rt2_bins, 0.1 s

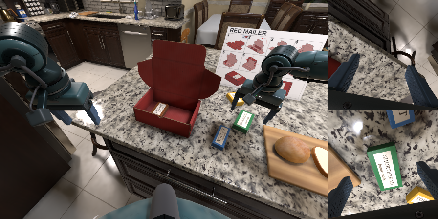R 480 -306 1000, 14 -10 -98, 62 78 1, 100. L 383 230 1065, 18 0 -98, 0 100 0, 71. Base. Head 0 42. Camera 113 0 1349, 74 0 -67, 0 -100 0

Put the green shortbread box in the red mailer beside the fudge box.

0 134 124 119 128 128 128 61 128 128 128 128 128 128 90 128 128 128 128 128
